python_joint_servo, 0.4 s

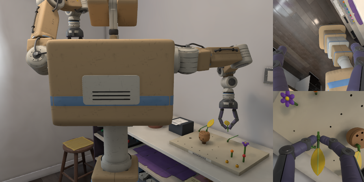R joints 100 68 -125 74 -77 13 21, 278 -571 132, -21 3 -98, 28 96 -3, 4, tips 0 -11 145, 0 10 146. L joints 151 5 -145 70 -83 70 -142, 403 244 505, 0 0 -100, 0 -100 0, 126, tips 0 75 146, 0 -74 147. Torso joints 589. Base. Camera -868 -85 565, 98 0 -20, 0 -100 -1
right.servo_j([1.742, 1.190, -2.183, 1.294, -1.349, 0.232, 0.372])
right.gripper.move(0.004)
right.move_thumb(0.000, -0.011, 0.145)
right.move_index(0.000, 0.010, 0.146)
left.servo_j([2.643, 0.080, -2.528, 1.227, -1.447, 1.225, -2.486])
left.gripper.move(0.126)
left.move_thumb(0.000, 0.075, 0.146)
left.move_index(0.000, -0.074, 0.147)
torso.move(0.589)
base.move(0.000, 0.000, 0.000)

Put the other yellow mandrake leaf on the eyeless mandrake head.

right.servo_j([1.789, 1.172, -2.207, 1.357, -1.343, 0.304, -0.320])
right.gripper.move(0.000)
right.move_thumb(0.000, -0.006, 0.143)
right.move_index(0.000, 0.002, 0.143)
